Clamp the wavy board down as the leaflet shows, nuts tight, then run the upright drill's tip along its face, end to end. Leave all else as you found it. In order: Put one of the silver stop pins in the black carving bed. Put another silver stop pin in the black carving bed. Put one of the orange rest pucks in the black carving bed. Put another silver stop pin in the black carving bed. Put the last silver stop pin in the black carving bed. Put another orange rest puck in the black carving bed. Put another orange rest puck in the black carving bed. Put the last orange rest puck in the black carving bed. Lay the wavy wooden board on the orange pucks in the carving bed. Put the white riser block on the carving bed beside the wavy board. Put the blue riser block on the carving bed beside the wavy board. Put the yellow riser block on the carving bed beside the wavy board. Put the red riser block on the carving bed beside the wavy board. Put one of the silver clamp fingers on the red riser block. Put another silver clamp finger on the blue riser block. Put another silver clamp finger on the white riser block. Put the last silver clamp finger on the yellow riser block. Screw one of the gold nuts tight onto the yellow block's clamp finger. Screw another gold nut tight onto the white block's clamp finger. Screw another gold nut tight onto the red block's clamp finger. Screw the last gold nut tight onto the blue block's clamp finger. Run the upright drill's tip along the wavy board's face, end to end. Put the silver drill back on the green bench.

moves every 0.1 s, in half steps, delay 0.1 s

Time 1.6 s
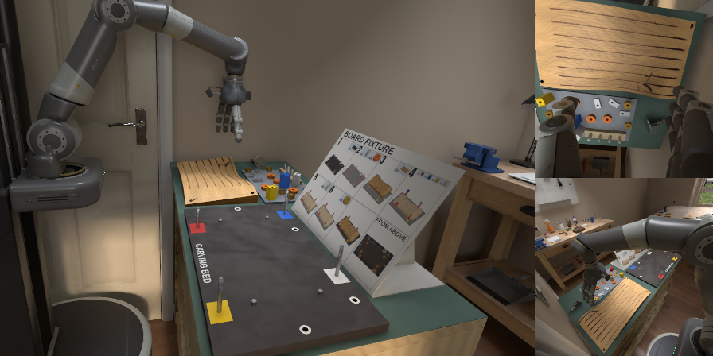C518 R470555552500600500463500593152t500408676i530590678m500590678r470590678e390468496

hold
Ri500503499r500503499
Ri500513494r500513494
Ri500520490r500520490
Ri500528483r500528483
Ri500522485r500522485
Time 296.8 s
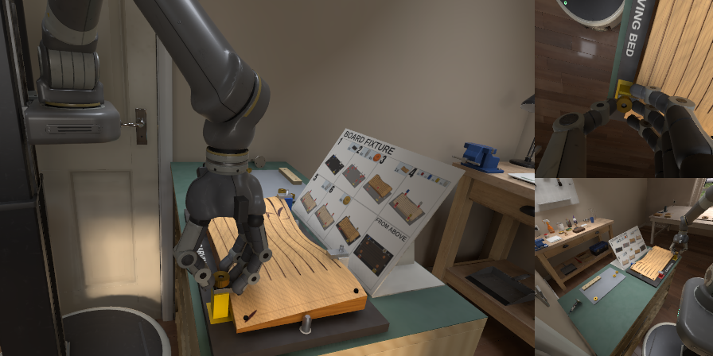C518 R488576361500600500592500538023t500477675i530518676m500523678r470517677e423447406

R503498504500610500500m500492498
R503498504500612500500m500493498
R505498503500614500500t500509497e524498526
R505498503500616500500t500508497i500501500m500494498r500501500
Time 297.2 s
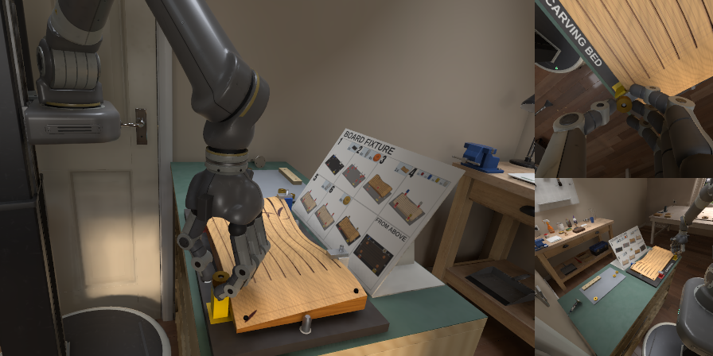C518 R488576361500600500590500456023t500476676i530518676m500522678r470517677e429446412

R505498503500618500500
R504498501500616500500t500507498
R504498501500616500500
R504498501500616500500
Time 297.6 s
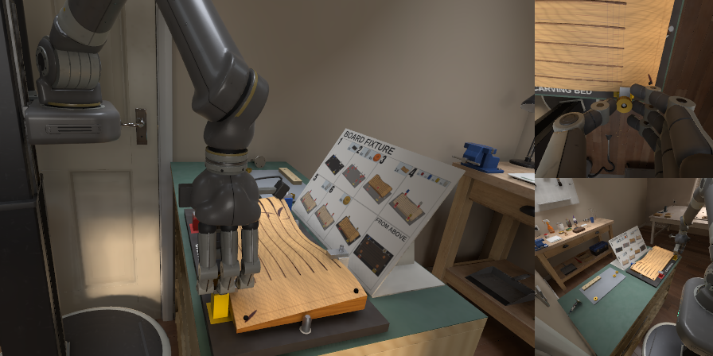C518 R488576361500600501523501403023t500476676i530518676m500523678r470517677e434446418

R504498499498616500500
R504498499498616500500
R504498499500616500500e527510529
R502498500500618500500
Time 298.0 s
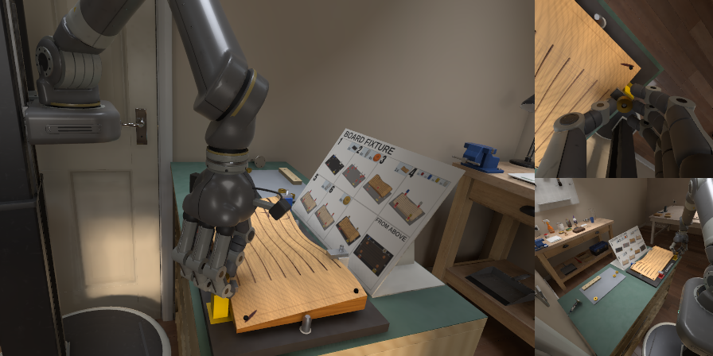C518 R488576361500600500449500414023t500477676i530519676m500523678r470517677e441448426

R502498498498618500500
R502498498498616500500
R500498500500614500500t500506498
R500498498500584500500t500503499m500496499
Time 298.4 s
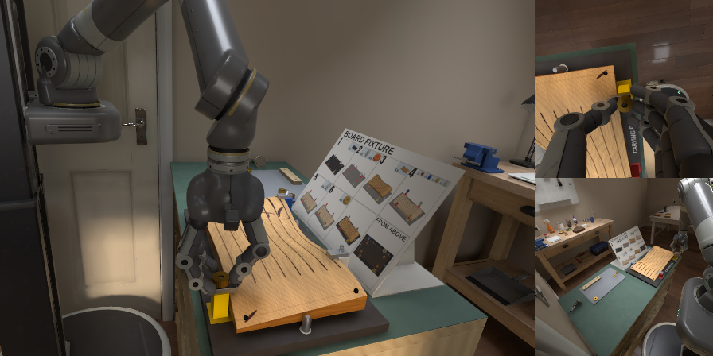C518 R488576362500600500400500497023t500477676i530519676m500524678r470517677e448451433

R498498498498538500500t500499500m500499500
Rt500498500i500502500m500501500r500502500
Rt500497500i500503500m500503500r500503500
R500498500t500497500i500505500m500505500r500505500
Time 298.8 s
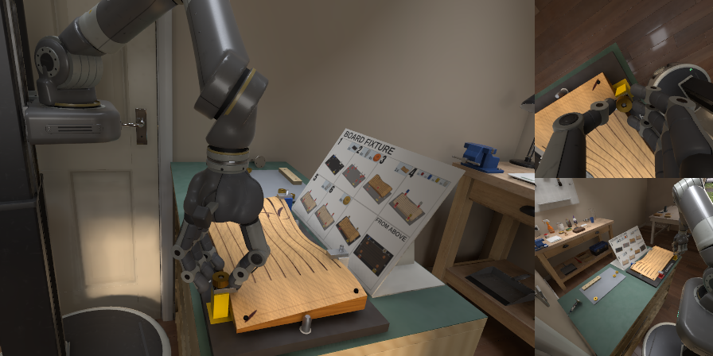C518 R488576361500600500403500524026t500475676i530519676m500524679r470518677e451454436

Rt500497500i500503500m500503500
hold
Ri500502501r500504501
Ri500503501r500504501
Ri500503501
R500500500500470500500t500499500i500503501m500499500r500502501
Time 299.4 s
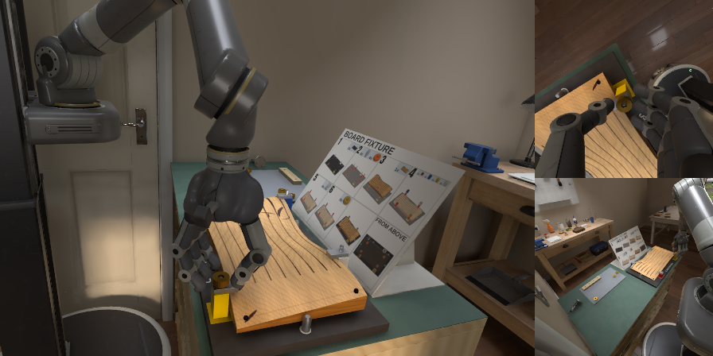C518 R488575361500600500403500524033t500472676i530525677m500528679r470525677e451453436

R500500500500422500500e473482471
R500500498500392500500
R498498498502386500500
R500498500502386500500
